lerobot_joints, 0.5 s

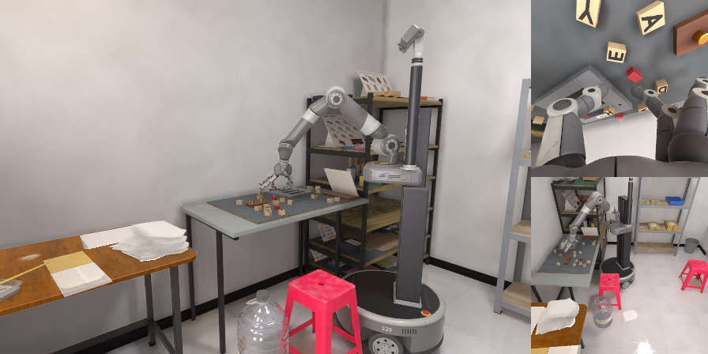R joints -29 43 -23 101 -15 34 -20, 667 40 93, 22 -27 -94, 86 50 6, 38, tips 0 -32 176, 30 122 159, 0 29 178, -30 119 162. Torso joints 742. Base. Camera 26 1887 491, 37 -92 -17, -93 -37 -1
{"j1.pos": -29.1, "j2.pos": 43.1, "j3.pos": -22.5, "j4.pos": 100.8, "j5.pos": -15.1, "j6.pos": 34.1, "j7.pos": -19.7, "grip.pos": 25, "thumb_x.pos": 0.0, "thumb_y.pos": -31.5, "thumb_z.pos": 175.8, "index_x.pos": 30.3, "index_y.pos": 122.1, "index_z.pos": 159.4, "middle_x.pos": 0.0, "middle_y.pos": 29.5, "middle_z.pos": 177.6, "ring_x.pos": -30.3, "ring_y.pos": 119.1, "ring_z.pos": 162.0, "t1.pos": 742.5, "forward.pos": 0.0, "left.pos": 0.0, "turn_left.pos": 0.0}

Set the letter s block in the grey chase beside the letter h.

{"j1.pos": -16.7, "j2.pos": 36.4, "j3.pos": 2.6, "j4.pos": 106.6, "j5.pos": -18.4, "j6.pos": 30.9, "j7.pos": -54.8, "grip.pos": 25, "thumb_x.pos": 0.0, "thumb_y.pos": -31.4, "thumb_z.pos": 175.9, "index_x.pos": 30.3, "index_y.pos": 124.5, "index_z.pos": 157.1, "middle_x.pos": 0.0, "middle_y.pos": 29.5, "middle_z.pos": 177.6, "ring_x.pos": -30.3, "ring_y.pos": 123.3, "ring_z.pos": 157.9, "t1.pos": 742.5, "forward.pos": 0.0, "left.pos": 0.0, "turn_left.pos": 0.0}
